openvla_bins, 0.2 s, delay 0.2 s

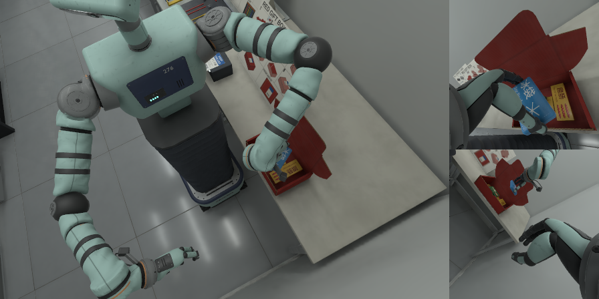R -106 306 679, 34 43 84, 84 -54 -6, 26, tips 13 20 104, 17 59 106, 3 59 105. L 190 24 846, 17 41 90, -57 78 -26, 81, tips 12 16 101, 18 -93 103, 3 -92 104. Base. Camera 1859, -11 -38 -92

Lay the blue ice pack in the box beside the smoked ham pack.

128 128 128 128 128 128 83 128 128 128 128 128 128 128 128 128 140 136 146 130 139 154 255 128 128 128 128 128 128 128 128 128 128 128 128
